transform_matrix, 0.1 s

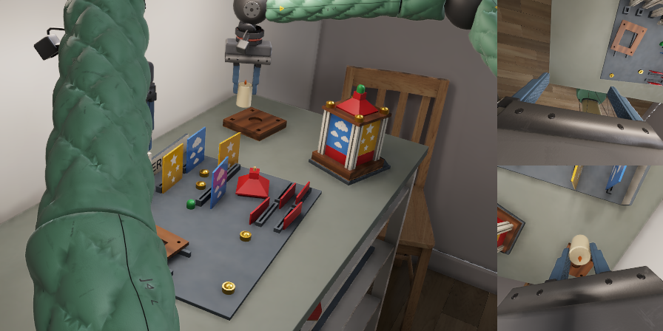R 907 -340 168, 0 0 -100, 83 56 0, 36. L 687 363 340, 0 0 -100, 0 -100 0, 110. Base. Camera 216 852 709, 42 -77 -48, -85 -52 8
right matrix: -0.562 0.827 -0.004 0.907 0.827 0.562 0.002 -0.340 0.004 -0.002 -1.000 0.168; gripper: 0.036
left matrix: 1.000 0.000 -0.001 0.687 0.000 -1.000 0.000 0.363 -0.001 0.000 -1.000 0.340; gripper: 0.110
base: 0.000 0.000 0.000

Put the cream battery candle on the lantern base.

right matrix: -0.526 0.850 -0.001 0.921 0.850 0.526 0.001 -0.391 0.001 0.000 -1.000 0.155; gripper: 0.031
left matrix: 1.000 0.000 -0.002 0.687 0.000 -1.000 0.001 0.362 -0.002 -0.001 -1.000 0.340
